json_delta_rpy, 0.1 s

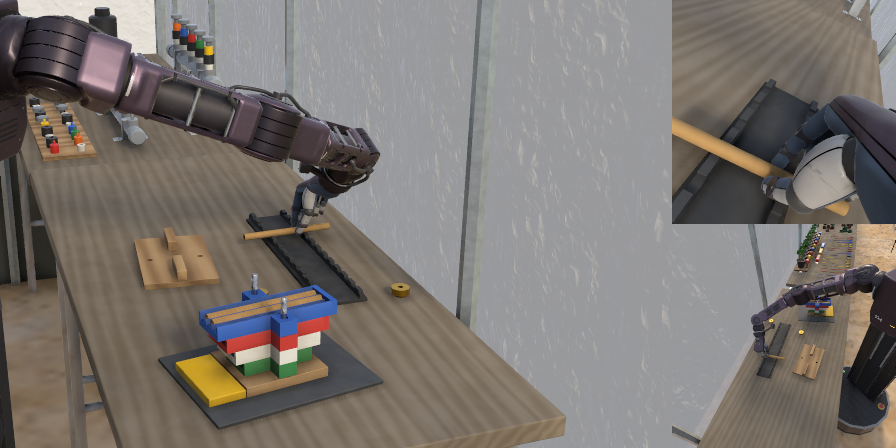R 523 -342 26, -21 26 -94, 79 61 0, 1, tips 13 29 104, 14 49 105, 5 37 57, -8 34 51, -18 33 46. Base. Camera -1097 -892 676, 90 26 -35, 29 -96 2

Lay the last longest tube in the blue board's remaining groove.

{"arm": {"position": {"x": 0.1, "y": 0.0, "z": 8.0}, "grip": 0.00, "ring": {"ring_x": 0.1, "ring_y": -0.1, "ring_z": -1.7}, "little": {"little_x": -0.4, "little_y": 1.1, "little_z": -1.1}}}
